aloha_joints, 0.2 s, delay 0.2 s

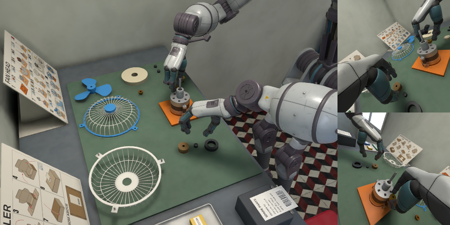R joints 20 43 -23 123 44 -64 7, 551 -172 111, 5 11 -99, 83 55 10, 10, tips 21 37 153, 23 79 155, 9 54 93. L joints 77 54 -98 121 18 -42 64, 582 84 103, 17 -12 -98, -82 53 -21, 44, tips 21 -26 153, 34 -90 154, 9 -90 154. Torso joints 549. Base. Camera 943 701 844, -28 -68 -68, -92 40 -2
[1.337, 0.949, -1.705, 2.117, 0.309, -0.732, 1.119, 0.37, 0.021, -0.026, 0.153, 0.034, -0.090, 0.154, 0.009, -0.090, 0.154, 0.353, 0.756, -0.395, 2.148, 0.773, -1.120, 0.123, 0.08, 0.021, 0.037, 0.153, 0.023, 0.079, 0.155, 0.009, 0.054, 0.093, 0.549, 0.000, 0.000, 0.000]

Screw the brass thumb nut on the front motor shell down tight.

[1.338, 0.949, -1.705, 2.118, 0.309, -0.732, 1.118, 0.37, 0.021, -0.026, 0.153, 0.034, -0.090, 0.154, 0.009, -0.090, 0.154, 0.283, 0.491, -0.348, 2.242, 0.171, -1.496, 0.739, 0.00, 0.022, 0.051, 0.149, 0.025, 0.066, 0.150, 0.009, 0.054, 0.089, 0.549, 0.000, 0.000, 0.000]
